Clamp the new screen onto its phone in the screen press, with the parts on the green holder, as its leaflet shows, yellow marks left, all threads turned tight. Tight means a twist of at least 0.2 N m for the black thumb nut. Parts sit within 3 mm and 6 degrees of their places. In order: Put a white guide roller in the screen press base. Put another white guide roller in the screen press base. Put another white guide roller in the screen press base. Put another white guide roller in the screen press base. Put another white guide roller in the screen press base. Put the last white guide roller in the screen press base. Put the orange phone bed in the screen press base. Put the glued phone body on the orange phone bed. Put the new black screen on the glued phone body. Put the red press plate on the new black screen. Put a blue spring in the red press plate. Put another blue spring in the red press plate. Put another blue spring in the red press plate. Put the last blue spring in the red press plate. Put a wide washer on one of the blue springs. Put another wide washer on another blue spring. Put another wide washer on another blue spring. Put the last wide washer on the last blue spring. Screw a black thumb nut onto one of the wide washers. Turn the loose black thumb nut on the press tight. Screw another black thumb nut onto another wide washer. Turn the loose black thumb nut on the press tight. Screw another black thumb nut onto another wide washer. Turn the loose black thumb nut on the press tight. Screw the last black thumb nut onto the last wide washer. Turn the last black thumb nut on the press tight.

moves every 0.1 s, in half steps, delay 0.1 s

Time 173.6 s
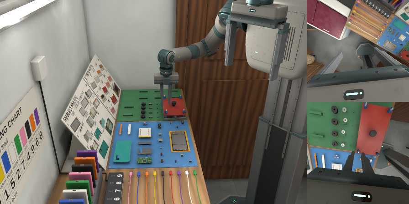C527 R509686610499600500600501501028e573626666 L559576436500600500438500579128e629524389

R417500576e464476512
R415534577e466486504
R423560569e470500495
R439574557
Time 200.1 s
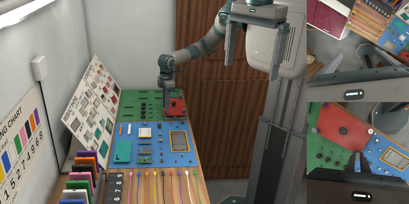C527 R511697608500600499536500407017e574626666 L559576436500600500438500579128e629524389

hold
hold
R504500501
R504504501
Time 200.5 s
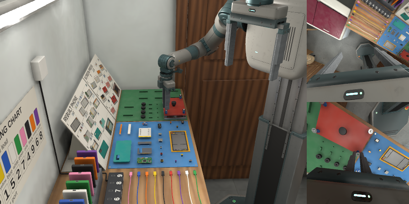C527 R511697608500600499536500407017e574626666 L559576436500600500438500579128e629524389

R504510499
R502512500
R502514500
R502514500
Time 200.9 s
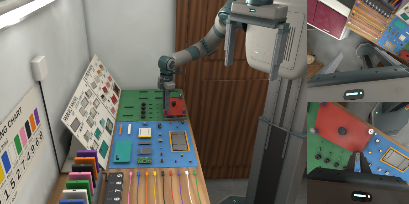C527 R511699608500600499536500407017e574626666 L559576436500600500438500579128e629524389

hold
hold
hold
R502498502502500500510
hold
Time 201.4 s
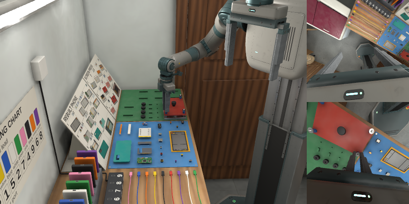C527 R511701608500600499536500407017e574627665 L559576436500600500438500579128e629524389

hold
hold
R504494499
R504476499500494500500
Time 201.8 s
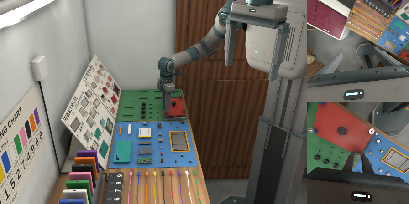C527 R511701608500600500536500407027e574627665 L559576436500600500438500579128e629524389

R500452502500486500512
R485426507500478500500
R465414516498470500500
R433432532500466500500
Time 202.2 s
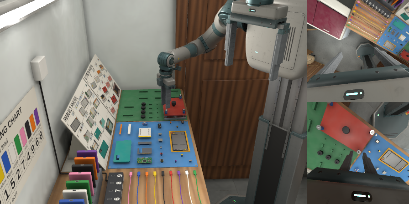C527 R510692609500600500545500411039e572623668 L559576436500600500438500579128e629524389

R407466544500464500500
R392504549500464500500
R392530549500464500500
R403552545500466502500
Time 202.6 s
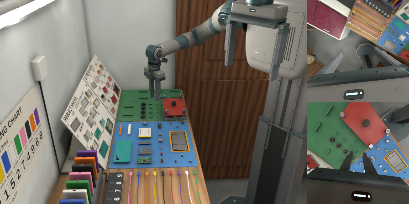C527 R493687617501600500564499423039e560613671 L559576436500600500438500579128e629524389

R421564539500466502500
R447570527500472502500e463512480
R471566515500478502500
R489552507500486502500
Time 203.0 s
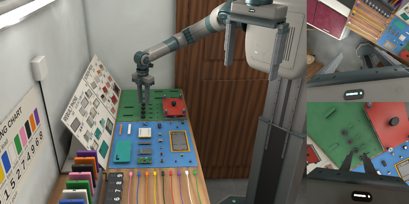C527 R479699623501600500577499437039e549611669 L559576436500600500438500579128e629524389

R498534502
R502518502
hold
hold
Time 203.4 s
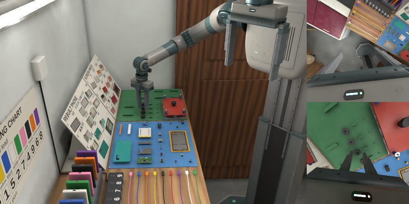C527 R479705624501600500580500440039e548614667 L559576436500600500438500579128e629524389

hold
R502516500
R502534498
R502542500
R502534500
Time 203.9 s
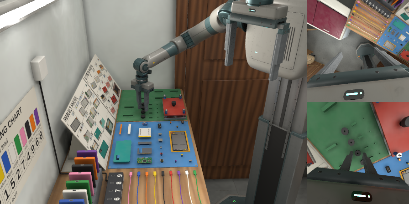C527 R478708624500600500580500440039e548616666 L559576436500600500438500579128e629524389

R504518499
R504506499498500502500
hold
R504498499500500502461
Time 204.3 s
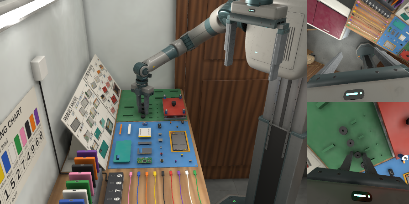C527 R478713624500600500580500440039e548618665 L559576436500600500438500579128e629524389

hold
R502498500500500500500
hold
hold
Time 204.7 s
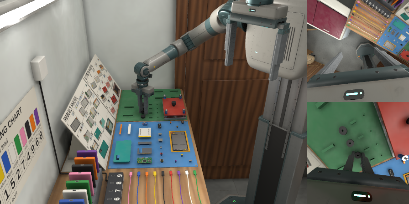C527 R479713624500600500580500440026e549618665 L559576436500600500438500579128e629524389

hold
R502474502
R504450499500498500500
R512418497500486500500e498456525
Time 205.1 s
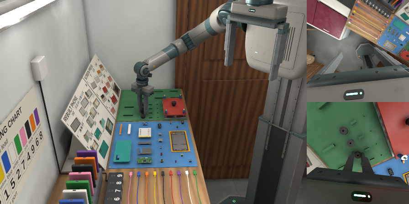C527 R478711624499600500580500440026e549617665 L559576436500600500438500579128e629524389

R525402494500470500500e503444532
R557406487500460500500e523446538
R589426478500458498500
R613448472500458498500
